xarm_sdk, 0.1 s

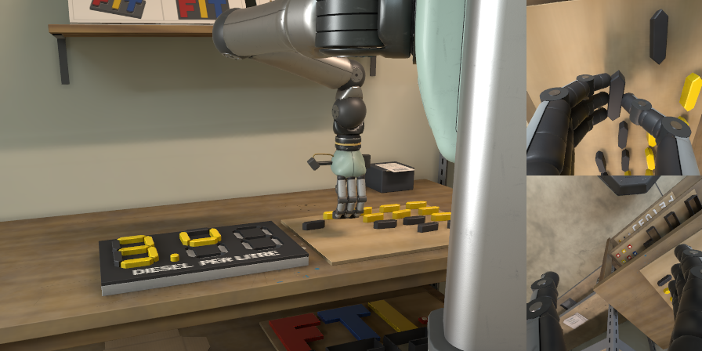R 397 -145 277, 0 0 -100, 0 100 0, 126, tips 0 -75 145, 23 74 147, 0 74 147, -23 74 147. L 481 293 70, 0 1 -100, 91 42 0, 12, tips 0 16 144, 23 -12 146, 0 -13 147, -23 -14 146. Base. Camera -683 144 425, 93 28 -23, 29 -96 -1
right.set_servo_cartesian([396.5, -145.1, 276.6, -180.0, -0.2, 180.0])
right.set_gripper_position(850)
right.move_thumb(0.0, -75.3, 145.1)
right.move_index(23.0, 73.6, 146.7)
right.move_middle(0.0, 73.6, 146.7)
right.move_ring(-23.0, 73.6, 146.7)
left.set_servo_cartesian([480.6, 293.0, 69.6, 179.8, -0.3, 115.0])
left.set_gripper_position(79)
left.move_thumb(0.0, 16.4, 144.1)
left.move_index(23.0, -12.3, 146.2)
left.move_middle(0.0, -13.0, 146.5)
left.move_ring(-23.0, -13.6, 146.1)
base.move(0.0, 0.0, 0.0)

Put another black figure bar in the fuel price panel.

right.set_servo_cartesian([396.7, -144.6, 276.6, -179.9, -0.1, 180.0])
left.set_servo_cartesian([449.4, 327.2, 75.1, 180.1, -0.3, 105.6])
left.set_gripper_position(0)
left.move_thumb(0.0, 8.6, 141.1)
left.move_index(23.0, -8.7, 144.9)
left.move_middle(0.0, -8.1, 145.2)
left.move_ring(-23.0, -10.1, 144.8)
base.move(0.1, 0.1, 0.0)
